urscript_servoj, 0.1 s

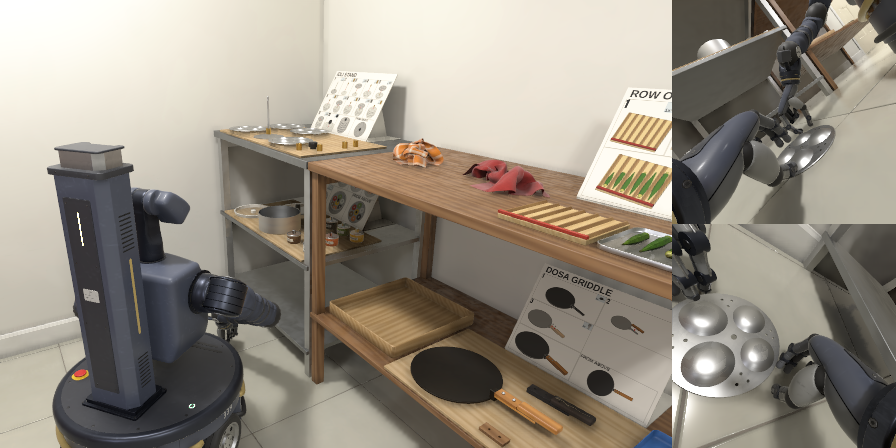R joints 53 2 -94 64 26 -53 65, 532 93 16, -6 -3 -100, 94 34 -7, 23, tips 15 27 125, 24 66 125, 6 65 125, -10 40 66, -21 39 60. L joints 25 42 -50 45 -24 72 54, 488 265 41, 24 -66 -72, -24 67 -70, 31, tips 15 -24 125, 24 -70 126, 6 -70 126, -10 -40 66, -22 -39 60. Torso joints 29. Base. Camera -976 -900 1168, 90 30 -33, 33 -95 2
servoj([0.9261, 0.0341, -1.6403, 1.1244, 0.4470, -0.9201, 1.1362]) # right
rq_move(194) # right
set_thumb([0.015, 0.027, 0.125]) # right
set_index([0.024, 0.066, 0.125]) # right
set_middle([0.006, 0.065, 0.125]) # right
set_ring([-0.010, 0.040, 0.066]) # right
set_little([-0.021, 0.039, 0.060]) # right
servoj([0.4407, 0.7267, -0.8683, 0.7937, -0.4190, 1.2643, 0.9378]) # left
rq_move(172) # left
set_thumb([0.015, -0.024, 0.125]) # left
set_index([0.024, -0.070, 0.126]) # left
set_middle([0.006, -0.070, 0.126]) # left
set_ring([-0.010, -0.040, 0.066]) # left
set_little([-0.022, -0.039, 0.060]) # left
set_torso([0.029])
set_base([0.000, 0.000, 0.0000])

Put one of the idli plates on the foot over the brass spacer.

servoj([0.9243, 0.0302, -1.6422, 1.1171, 0.4520, -0.9163, 1.1306]) # right
rq_move(188) # right
set_thumb([0.015, 0.027, 0.124]) # right
set_index([0.026, 0.070, 0.127]) # right
set_middle([0.006, 0.065, 0.126]) # right
servoj([0.4588, 0.6949, -0.8703, 0.7133, -0.4196, 1.3223, 0.9171]) # left
rq_move(173) # left
set_index([0.023, -0.071, 0.126]) # left
set_middle([0.006, -0.071, 0.126]) # left
set_ring([-0.010, -0.040, 0.067]) # left
set_little([-0.021, -0.039, 0.060]) # left
set_base([0.000, 0.000, -0.0002])
